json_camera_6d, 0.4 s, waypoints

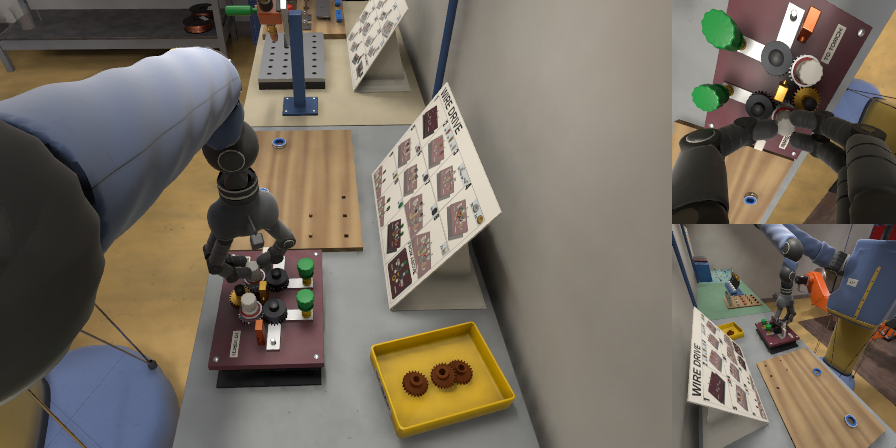R -148 77 805, -1 70 71, -93 25 -26, 13, tips 0 -19 158, 15 16 160, -15 18 160. Base. Camera 730, 1 -71 -71
{"arm": {"position": [-0.148, 0.077, 0.805], "rotation": [0.361, 0.664, -0.654, -0.932, 0.249, -0.262], "gripper": 0.013, "thumb": [0.000, -0.019, 0.158], "index": [0.015, 0.016, 0.160], "middle": [-0.015, 0.018, 0.160]}, "base": [0.000, 0.000, 0.000]}

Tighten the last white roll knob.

{"arm": {"position": [-0.149, 0.078, 0.807], "rotation": [-0.384, 0.649, -0.657, -0.923, -0.279, 0.264], "gripper": 0.000, "thumb": [0.000, -0.009, 0.154], "index": [0.015, 0.008, 0.156], "middle": [-0.015, 0.007, 0.155]}, "base": [0.000, 0.000, 0.000]}
